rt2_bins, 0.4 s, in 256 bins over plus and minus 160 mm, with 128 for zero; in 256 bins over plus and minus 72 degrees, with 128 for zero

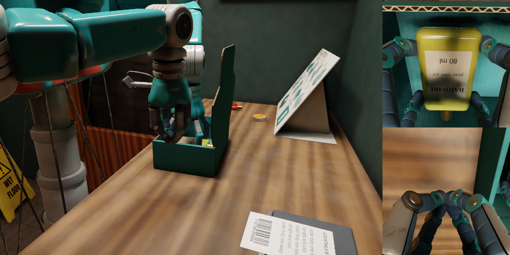R 425 -172 130, 1 8 -100, 76 65 6, 3, tips 0 -8 123, 6 0 123, 0 8 123, -6 0 123. L 426 -25 55, 0 -1 -100, -66 75 0, 82, tips 0 50 123, 44 0 123, 0 -45 123, -48 0 123. Base. Camera 563 -654 340, -19 92 -35, 98 20 1

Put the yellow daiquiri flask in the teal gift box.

0 128 128 128 128 128 128 255 128 125 130 131 128 130 128 132 130 124 128 130 128 128 102 128 128 128 120 128 130 128 132 128 129 128 124 129 124 128 129 128 128 128
